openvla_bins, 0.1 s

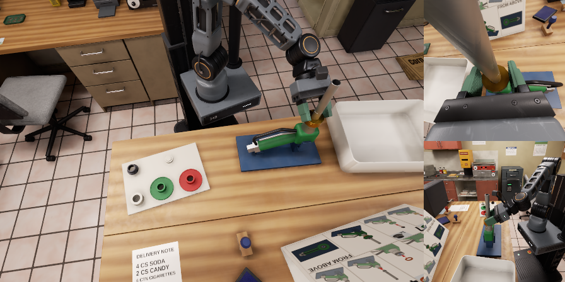R 295 -73 632, 20 98 -1, -98 20 -5, 50. Base. Camera 741, -5 -48 -87

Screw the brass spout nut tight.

128 128 128 130 145 158 119 128 128 128
